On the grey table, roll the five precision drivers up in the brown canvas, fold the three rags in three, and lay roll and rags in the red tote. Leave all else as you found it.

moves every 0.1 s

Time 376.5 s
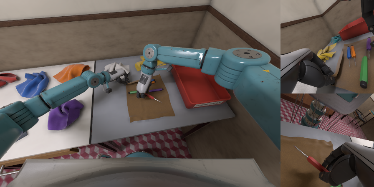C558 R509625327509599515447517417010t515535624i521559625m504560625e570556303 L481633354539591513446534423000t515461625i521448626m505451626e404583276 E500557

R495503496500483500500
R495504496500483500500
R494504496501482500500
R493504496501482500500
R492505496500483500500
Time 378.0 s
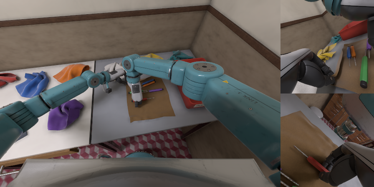C558 R499636323496599517513517402010t515535624i521559625m504560625e547564299 L481633354539591513446534423000t515461625i521448626m505451626e404583276 E500557

hold
Rt500503499i500498499
Rt500499500i500499500m500499500
Ri500501500m500501500
Rt500499500i500502500m500502500
Rt500498500i500503500m500503500
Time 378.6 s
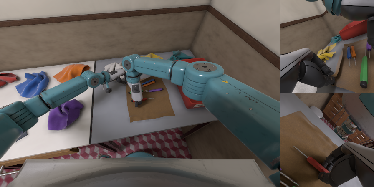C558 R499636323496598517513517402013t515533624i521560625m504561625e547564299 L481633354539591513446534423000t515461625i521448626m505451626e404583276 E500557

Ri500503500m500503500
Rt500497500
Ri500502500m500502500
R500498500t500496500i500504500m500503500
R500496500
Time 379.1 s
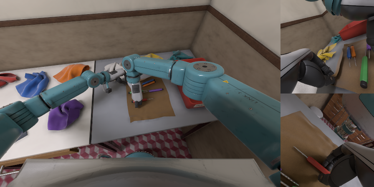C558 R499636323496598517513517402019t515530624i521563625m504564625e547563299 L481633354539591513446534423000t515461625i521448626m505451626e404583276 E500557

R500492500t500496500i500504500m500503500
R500487500i500503501
R501487500500501500500m500502501
R503491501500505500500
R504495501500509499500t500498500
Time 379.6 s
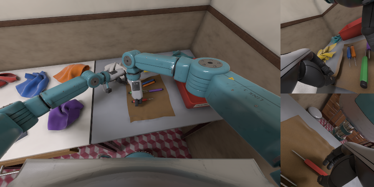C558 R499630323496598517510518402028t515526624i521569626m504568626e550561301 L481633354539591513446534423000t515461625i521448626m505451626e404583276 E500557

R506496502500512499500m500501500
R506495502500515500500i500501500
R508494503500518500500
R508494503499518500500t500499501i500502500m500501500
R507494504499518500500
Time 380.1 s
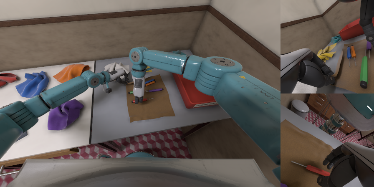C558 R503627325502598517482517403031t515524624i521570626m504569626e558561302 L481633354539591513446534423000t515461625i521448626m505451626e404583276 E500557

R507495504500519499500t500499501m500502500
R507496504500519499500e517497501
R507496504500518500500t500499500i500501500
R506496505500518500500
R505497505500519500500t501499500m500501500
